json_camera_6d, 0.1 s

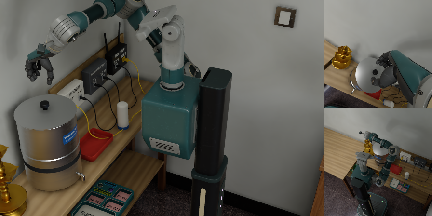R -400 -96 1607, -1 83 56, -91 -23 33, 48, tips 16 18 124, 21 80 126, 4 82 125, -12 82 122, -27 84 109. Base. Camera 1331, 1 -83 -56
{"arm": {"position": [-0.400, -0.096, 1.607], "rotation": [-0.406, 0.507, -0.761, -0.914, -0.233, 0.332], "gripper": 0.048, "thumb": [0.016, 0.018, 0.124], "index": [0.021, 0.080, 0.126], "middle": [0.004, 0.082, 0.125], "ring": [-0.012, 0.082, 0.122], "little": [-0.027, 0.084, 0.109]}, "base": [0.000, 0.000, 0.000]}

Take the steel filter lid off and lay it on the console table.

{"arm": {"position": [-0.414, -0.085, 1.655], "rotation": [-0.422, 0.504, -0.754, -0.907, -0.248, 0.341], "gripper": 0.048, "thumb": [0.015, 0.013, 0.124], "index": [0.021, 0.081, 0.126], "middle": [0.004, 0.080, 0.125], "ring": [-0.012, 0.081, 0.122], "little": [-0.027, 0.083, 0.109]}, "base": [0.000, 0.000, 0.000]}
